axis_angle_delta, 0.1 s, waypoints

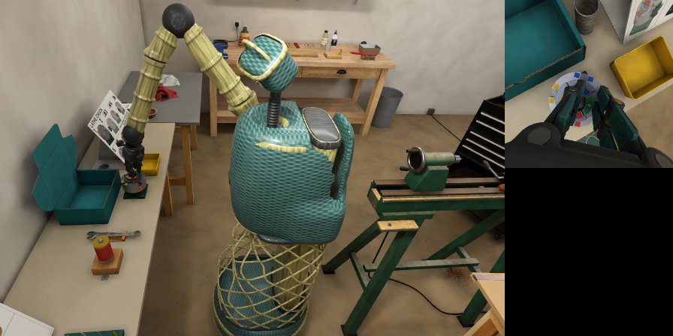R 642 -214 128, 20 -19 -96, -69 -72 0, 24. Base. Camera 239 986 1054, -10 -79 -61, -99 8 6

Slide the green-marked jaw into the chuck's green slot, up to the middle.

position: 0.0 0.0 0.9; rotation: 0.20 0.98 -0.03 0.3; gripper: 2.4
base: 0.0 0.0 0.0
